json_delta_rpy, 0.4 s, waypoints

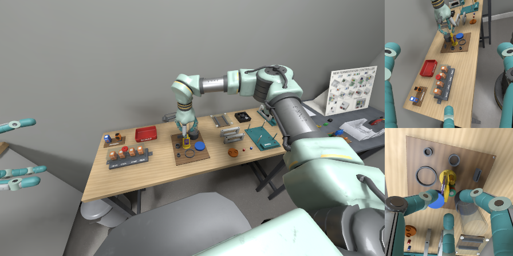R 537 -134 125, 4 -1 -100, 92 -39 4, 39, tips 0 -27 147, 23 13 146, -26 15 147. L 378 277 323, 34 -85 -42, -91 -41 9, 142, tips 0 82 147, 71 -41 147, -71 -41 147. Base. Camera 103 -24 582, 68 -23 -70, -31 -95 0

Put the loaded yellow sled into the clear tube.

{"right": {"position": {"x": 0.2, "y": 0.9, "z": 1.8}, "rotation": {"roll": 0.6, "pitch": 2.0, "yaw": 17.9}, "grip": 0.28, "thumb": {"thumb_x": 0.0, "thumb_y": -0.8, "thumb_z": -0.5}, "index": {"index_x": 0.4, "index_y": 0.1, "index_z": 0.2}, "middle": {"middle_x": -0.2, "middle_y": 0.6, "middle_z": 0.1}}, "left": {"position": {"x": 0.0, "y": -0.5, "z": 0.1}, "rotation": {"roll": 0.1, "pitch": 0.0, "yaw": 0.0}}, "base": {"forward": 0.0, "left": -0.6, "turn_left": 0.0}}
